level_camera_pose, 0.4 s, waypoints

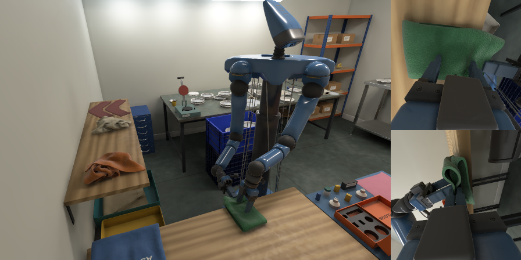R 200 853 903, 34 10 -93, -4 99 9, 7. L 234 839 830, -22 97 -8, -35 0 94, 68. Base. Camera 1676, -1 44 90, 100 2 0
R550713476534510407496599509007 L558710457478597492465500594068 B500500500

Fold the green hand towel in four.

R550716477535504406499600504037 L558710457479597492465500594068
